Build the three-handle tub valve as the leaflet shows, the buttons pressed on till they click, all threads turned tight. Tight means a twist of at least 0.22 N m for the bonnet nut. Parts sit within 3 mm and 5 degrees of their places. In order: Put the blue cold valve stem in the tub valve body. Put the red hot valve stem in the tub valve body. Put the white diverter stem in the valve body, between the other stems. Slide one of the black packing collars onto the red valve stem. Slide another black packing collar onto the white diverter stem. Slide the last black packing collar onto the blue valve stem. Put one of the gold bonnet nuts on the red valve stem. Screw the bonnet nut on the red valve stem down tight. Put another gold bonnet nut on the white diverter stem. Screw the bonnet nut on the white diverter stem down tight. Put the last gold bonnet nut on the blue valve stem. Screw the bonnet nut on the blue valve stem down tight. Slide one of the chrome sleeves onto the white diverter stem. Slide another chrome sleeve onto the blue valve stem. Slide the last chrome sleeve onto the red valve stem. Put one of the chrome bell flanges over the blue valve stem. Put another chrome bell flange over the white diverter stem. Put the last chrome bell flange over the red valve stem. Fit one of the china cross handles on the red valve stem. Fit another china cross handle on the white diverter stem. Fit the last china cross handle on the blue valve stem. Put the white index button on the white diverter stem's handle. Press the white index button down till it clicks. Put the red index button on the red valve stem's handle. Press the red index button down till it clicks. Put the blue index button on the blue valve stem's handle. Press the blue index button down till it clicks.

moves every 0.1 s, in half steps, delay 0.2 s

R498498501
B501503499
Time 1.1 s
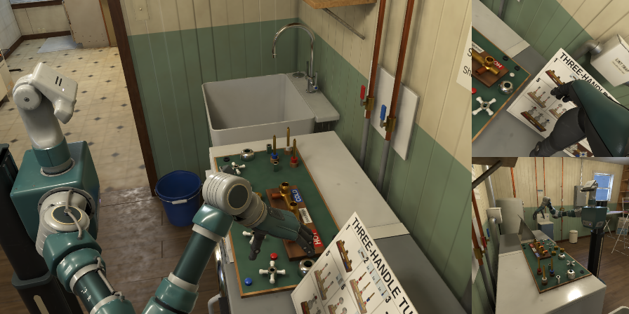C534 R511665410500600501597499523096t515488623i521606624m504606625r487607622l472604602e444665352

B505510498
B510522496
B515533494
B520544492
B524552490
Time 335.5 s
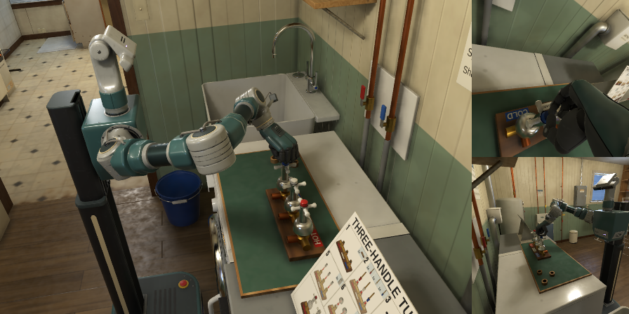C534 R524682518502600501582499443000t517540604i520552605m507544574r490541566l479539560e475626454

R477428462t498480506i498517507
R464434430t498490508i499507509
R461438413t498497507
R463434413i500498503
R464432418
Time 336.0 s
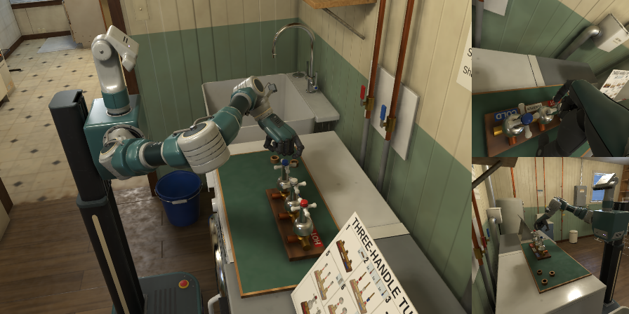C534 R521670511501600500582499443042t516508612i515586614m507544574r490541566l479539560e469622447

R464432420i500499500
R464440420
R465452422
R470470433e448518456
R477484450
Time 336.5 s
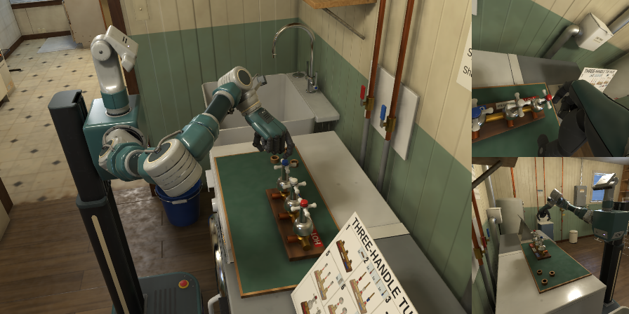C534 R513654489501600500582499442040t515509615i515584617m507544574r490541566l479539560e454623431

R486494474
hold
hold
hold
hold
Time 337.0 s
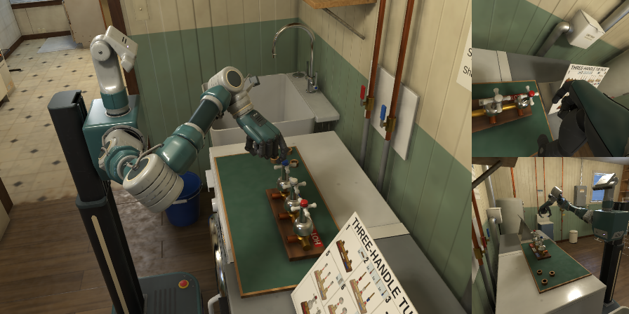C534 R508650477501600500582499442040t515509615i515584616m507544574r490541566l479539560e446626424

hold
hold
hold
hold
hold
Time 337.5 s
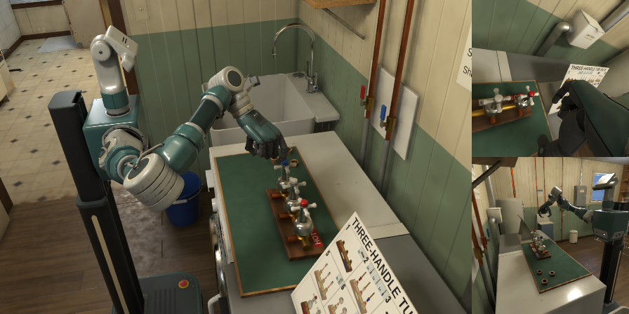C534 R508650478501600500582499442040t515509615i515584616m507544574r490541566l479539560e446626424

hold
hold
hold
hold
hold
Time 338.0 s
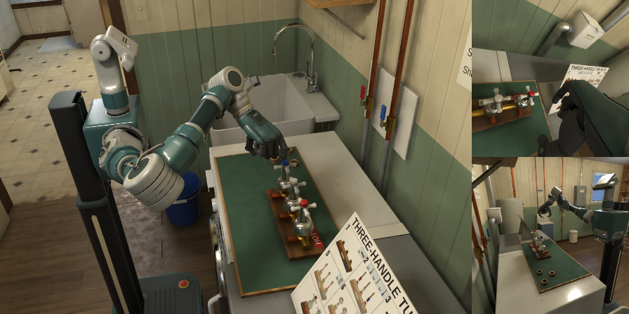C534 R508650478501600500582499442040t515509615i515584616m507544574r490541566l479539560e446626424

done
